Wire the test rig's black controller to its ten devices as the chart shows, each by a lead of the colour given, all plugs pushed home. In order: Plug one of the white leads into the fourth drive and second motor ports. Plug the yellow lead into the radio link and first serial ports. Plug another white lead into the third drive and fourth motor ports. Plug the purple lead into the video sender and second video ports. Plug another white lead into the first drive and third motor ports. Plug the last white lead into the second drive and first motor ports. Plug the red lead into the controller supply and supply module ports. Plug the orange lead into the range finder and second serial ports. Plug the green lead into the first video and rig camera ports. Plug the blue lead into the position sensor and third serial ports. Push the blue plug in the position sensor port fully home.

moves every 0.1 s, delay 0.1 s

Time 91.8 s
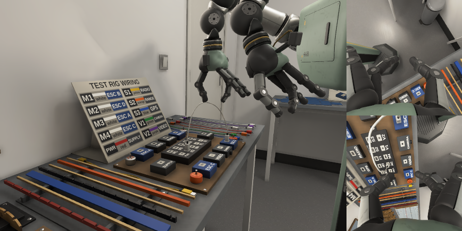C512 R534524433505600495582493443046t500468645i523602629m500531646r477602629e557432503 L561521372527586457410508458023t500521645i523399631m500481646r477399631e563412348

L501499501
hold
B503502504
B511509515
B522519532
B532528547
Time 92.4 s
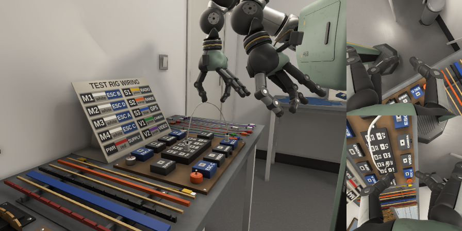C512 R532524431505600495583493444046t500468645i523602629m500531646r477602629e554432500 L561521370528586457410507456023t500521645i523399631m500481646r477399631e563412346

B539534556
L499501495501500500500 B541536559
B538533555
L505498503 B530526544
R506496505500500501500 B520517529
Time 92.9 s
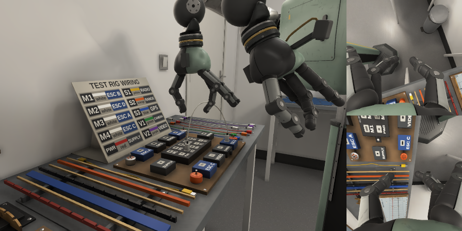C512 R512525390507600497592492462046t500468645i523602629m500531646r477602629e522432464 L552522336536586464421508440023t500521645i523399631m500481646r477399631e561412314

B508507513
hold
hold
hold
hold
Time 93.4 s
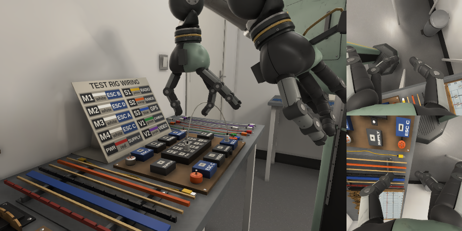C512 R511523381506600497594493467046t500468645i523602629m500531646r477602629e515431454 L553521330537586466424507436023t500521645i523399631m500481646r477399631e562412307

hold
hold
hold
hold
hold
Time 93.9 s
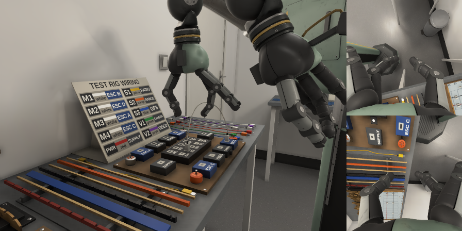C512 R510524380506600497594493467046t500468645i523602629m500531646r477602629e515431453 L553522328537586466424508436023t500521645i523399631m500481646r477399631e562412306

R501512500501502502500
R501527498502504504500
R501539497503506506500
R501545497503507508500
R502548497503507508500
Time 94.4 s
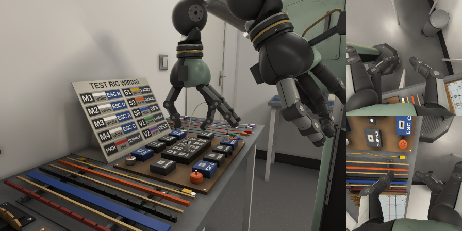C512 R510537380500600501592501460046t500468645i523602629m500531646r477602629e512439446 L553522329537586466424508436023t500521645i523399631m500481646r477399631e562412306

R502549497503507508500e498526473
R501546497503506507500e500526473
R501541498502505506500e501525477
R501532499501504504500
R501522501501502503500
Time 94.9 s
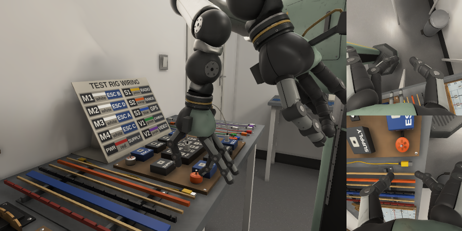C512 R510560378489599507586513451046t500468645i523602629m500531646r477602629e512451435 L553522329537586466424508436023t500521645i523399631m500481646r477399631e562412306

R501511501
hold
hold
hold
hold
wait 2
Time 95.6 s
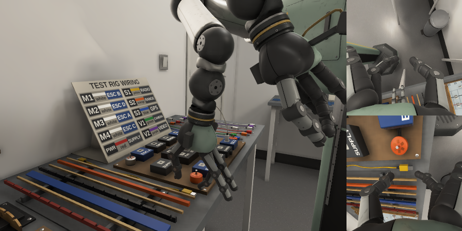C512 R510566378486599508585516449046t500468645i523602629m500531646r477602629e512455432 L553522329537586466424508436023t500521645i523399631m500481646r477399631e562412306

hold
R501504502
R501509502
R501511502499499500500
R500510502
R500509502
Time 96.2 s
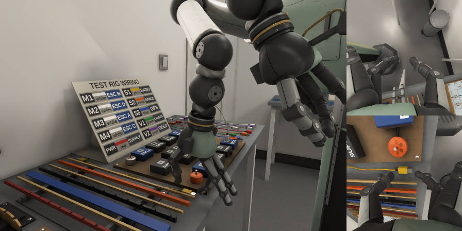C512 R510570378486599508585516450046t500468645i523602629m500531646r477602629e512457432 L553522329537586466424508436023t500521645i523399631m500481646r477399631e562412306

R501507501
R501505500
R501504501
hold
hold
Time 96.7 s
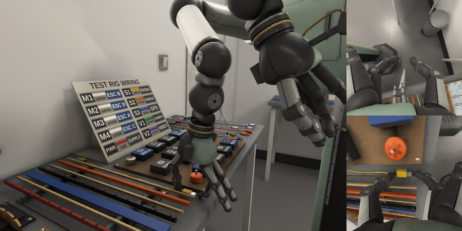C512 R510573378486599507585515450046t500468645i523602629m500531646r477602629e512460432 L553522329537586466424508436023t500521645i523399631m500481646r477399631e562412306

hold
hold
Rm500500501
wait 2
Rt500504500m500497500
Rt500505500m500495500
Rt500505500
Rt500504500m500495500
Rt500504499m500495499r500499501
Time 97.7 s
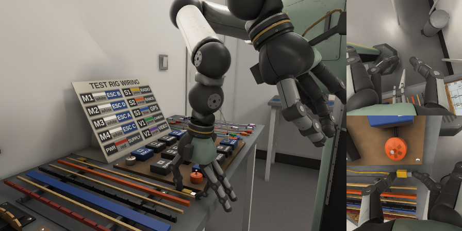C512 R510574378487599507585515450037t500472645i523602629m500527646r477602629e512460432 L553522329537586466424508436023t500521645i523399631m500481646r477399631e562412306

Rt500511497i500497502m500485496r500496504
Rt500517494i500494505m500476491r500494505
Rt500513496i500494505m500481494r500494505
Rt500511497i500494505m500488497r500494505
R500501501t500509498i500494505m500490498r500494505
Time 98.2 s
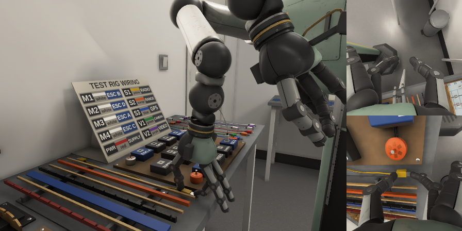C512 R510573378486599507585516450028t500475644i523597634m500520645r477597634e512460432 L553522329537586466424508436023t500521645i523399631m500481646r477399631e562412306

Rt500507499i500493505m500493499r500493505
Rt500505499i500493504m500496499
Rt500503499i500498502m500498500r500499501
Ri500499501m500499500r500500499
Rt500502500m500500501r500502498
Rt500501500i500503497m500501501r500503498
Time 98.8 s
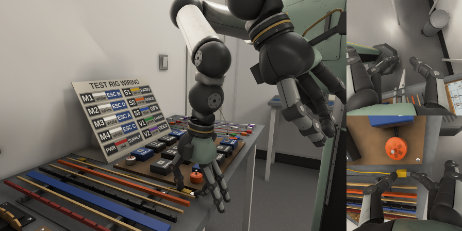C512 R510573378486599507585516450029t500475645i523590639m500521645r477590639e512460432 L553522329537586466424508436023t500521645i523399631m500481646r477399631e562412306

Ri500507495m500500501
Ri500506495r500503498
R501501501t500501500m500500501r500503498
Ri500502498r500504497
Rt500501500i500503498m500499500r500503497
